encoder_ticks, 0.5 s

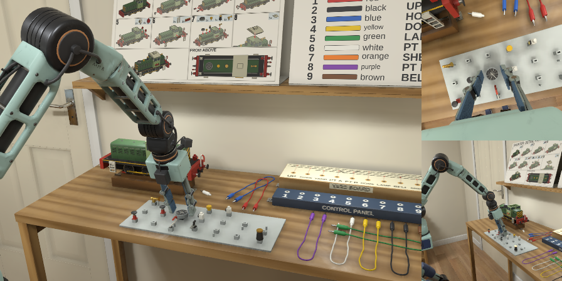R joints 44 34 31 107 -24 26 1, 571 -156 845, 33 0 -94, -1 -100 0, 49. Torso joints 273. Base. Camera -380 -660 1376, 88 37 -31, 38 -93 -5
2545,2434,2404,3265,1774,2347,2057,49,273,0,0,2048

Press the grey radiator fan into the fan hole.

2543,2436,2401,3268,1771,2340,2058,9,273,0,0,2048
